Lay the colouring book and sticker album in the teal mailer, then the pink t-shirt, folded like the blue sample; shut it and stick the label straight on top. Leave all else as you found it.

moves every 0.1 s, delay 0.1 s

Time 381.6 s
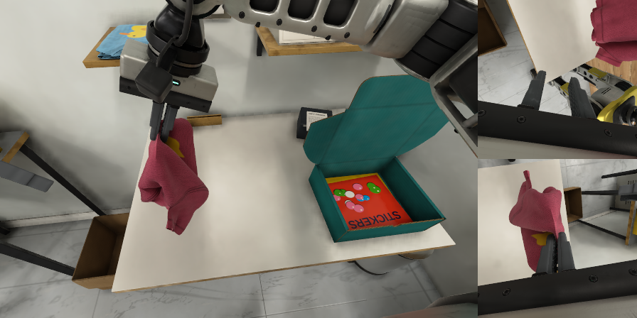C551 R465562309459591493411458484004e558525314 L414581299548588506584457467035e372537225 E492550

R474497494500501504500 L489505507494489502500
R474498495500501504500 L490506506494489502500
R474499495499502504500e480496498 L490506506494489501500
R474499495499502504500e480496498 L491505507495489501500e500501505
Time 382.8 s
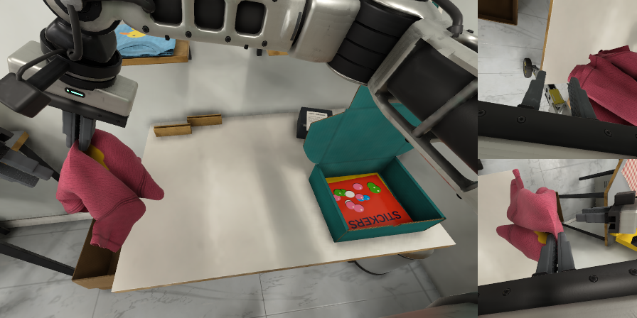C551 R439560304448585493416448489004e539524312 L405587305542591505590457511035e373540231 E492550

R500500500
hold
hold
hold
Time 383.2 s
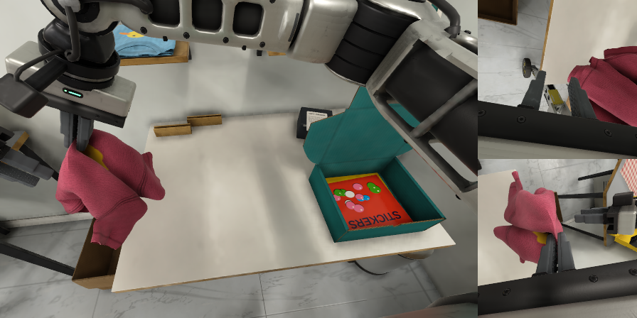C551 R439560304448585493416447489004e539525312 L405587306542590505590457511035e373540231 E492550

hold
hold
R500504500e500503500 L499504500e500505500
R500512500e500510500 L499512500e500513500
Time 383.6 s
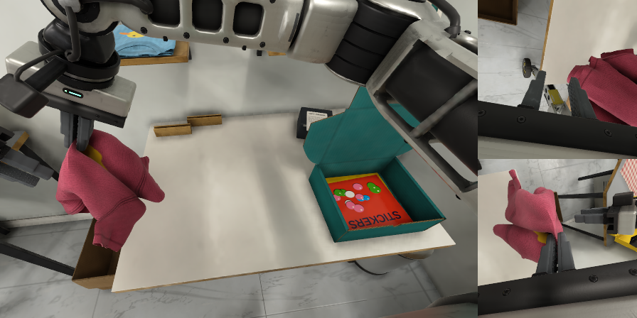C551 R439560304448585493416447489004e539525312 L405587306542590505590457511035e373540231 E492550

R500519500e500518500 L500519500e500520500
R500524500e500523500 L500524500e500523500
R500527500e500526500 L501528500e500524500
R500527500e500526500 L500527500e500523500
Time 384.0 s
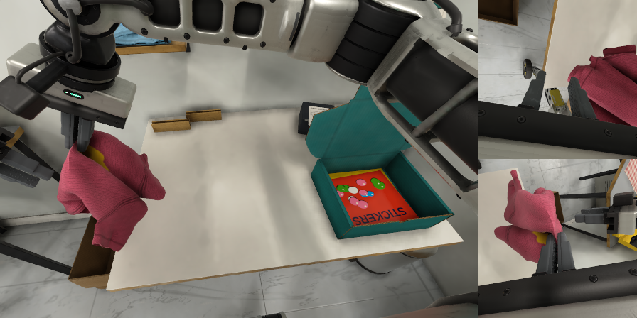C551 R439560303448585493416447489004e539524312 L404587306542590505590457511035e373541231 E492550

R500523500e500523500 L500523500e500523500
R500522500500501500500e500522500 L500522500e500522500
R500520500e500521500 L500521499e500521500
R500518500e500520500 L500518500e500521500
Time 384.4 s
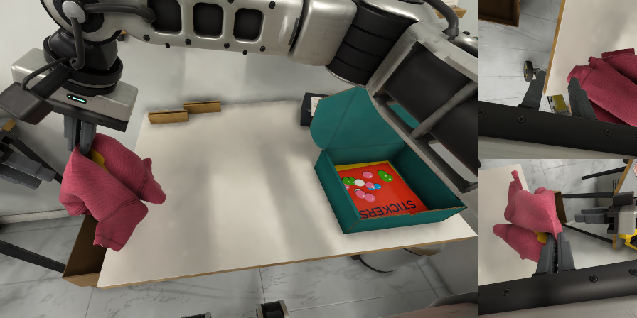C551 R439562304448585493416447490004e539526312 L405589306542590505590457511035e373542231 E492550

R500513500e500517500 L500513500e500519500
R500506500
hold
hold
